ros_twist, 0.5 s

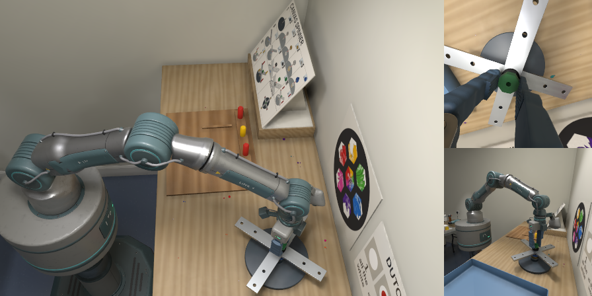R 733 -143 116, 0 1 -100, 56 83 1, 34. Base. Camera 547 -657 1260, 0 60 -80, 100 0 0

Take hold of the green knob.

twist: {linear: {x: 0.014, y: -0.033, z: 0.000}, angular: {x: 0.00, y: 0.02, z: -2.10}}
gripper: {position: 0.000}
cmd_vel: {linear: {x: 0.000, y: 0.000}, angular: {z: 0.000}}
